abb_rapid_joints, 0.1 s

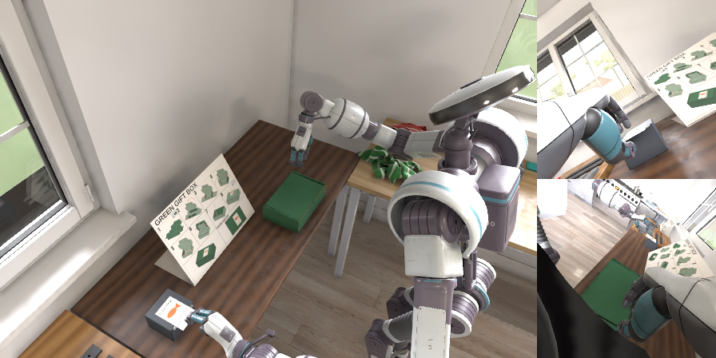R joints 58 29 -30 96 76 -100 -54, 661 -137 165, 0 -9 -100, -12 99 -8, 26, tips 21 34 153, 30 81 154, 6 81 154. L joints -21 38 29 106 18 8 30, 508 645 92, 78 10 -61, -61 -10 -79, 30, tips 22 -33 153, 30 -83 154, 6 -83 155. Torso joints 516. Base. Camera -60 1040 1361, 44 -57 -69, -79 -62 1
T_ROB_R: MoveAbsJ [58.1,29.3,-30.1,96.3,75.7,-100.2,-54.3], vmax, fine, tool0;
T_ROB_R: g_MoveTo 26.3;
T_ROB_R: Set_thumb [21.0,34.4,153.5];
T_ROB_R: Set_index [29.8,81.3,154.5];
T_ROB_R: Set_middle [6.0,81.0,154.3];
T_ROB_L: MoveAbsJ [-20.5,38.0,28.8,105.6,17.6,7.7,29.8], vmax, fine, tool0;
T_ROB_L: g_MoveTo 29.7;
T_ROB_L: Set_thumb [21.7,-33.0,153.3];
T_ROB_L: Set_index [29.7,-83.3,154.2];
T_ROB_L: Set_middle [6.0,-82.8,154.6];
Set_torso [516.3];
Set_base [0.0,0.0,0.0];

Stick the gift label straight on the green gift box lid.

T_ROB_R: MoveAbsJ [58.0,29.3,-30.1,96.3,75.8,-100.2,-54.3], vmax, fine, tool0;
T_ROB_R: g_MoveTo 26.1;
T_ROB_R: Set_thumb [20.9,34.7,153.5];
T_ROB_R: Set_index [29.8,81.5,154.5];
T_ROB_R: Set_middle [5.2,81.3,154.5];
T_ROB_L: MoveAbsJ [-17.1,38.6,26.6,103.3,17.3,7.1,29.3], vmax, fine, tool0;
T_ROB_L: g_MoveTo 29.6;
T_ROB_L: Set_thumb [21.8,-32.9,153.4];
Set_base [-0.1,0.0,0.0];
